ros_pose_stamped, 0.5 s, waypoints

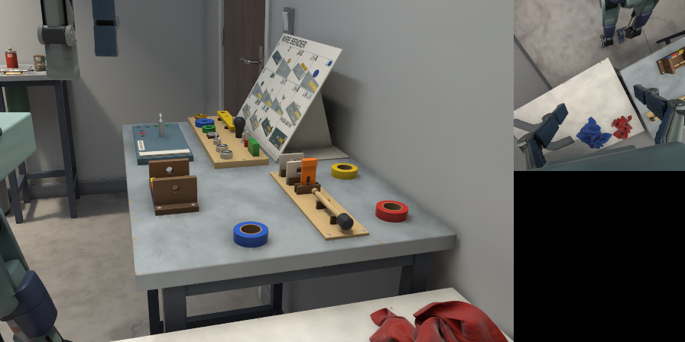R 335 -288 316, -2 0 -100, 3 100 0, 137. Base. Camera 470 -800 392, 7 94 -35, 100 -6 2
pose: {position: {x: 0.3353, y: -0.2876, z: 0.3160}, orientation: {x: -0.016, y: -1.000, z: -0.002, w: 0.010}}
gripper: {position: 0.1366}
base: {forward: 0.0000, left: 0.0000, turn_left: 0.000}

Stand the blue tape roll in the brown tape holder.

pose: {position: {x: 0.4077, y: -0.2086, z: 0.2165}, orientation: {x: -0.225, y: -0.957, z: -0.043, w: 0.177}}
gripper: {position: 0.0946}
base: {forward: 0.0001, left: -0.0002, turn_left: 0.000}
